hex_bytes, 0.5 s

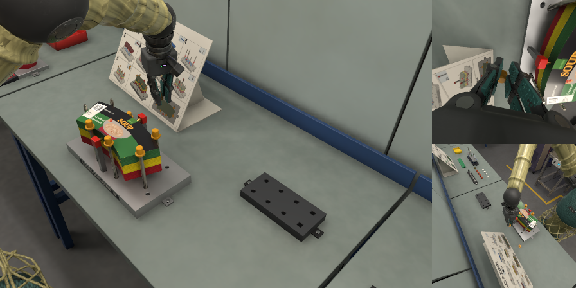R -150 612 918, -6 99 13, -87 0 -48, 16. Base. Camera 784, 0 65 76, 100 -1 0

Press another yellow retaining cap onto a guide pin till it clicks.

5F3CA75DD800800800EFA800800800
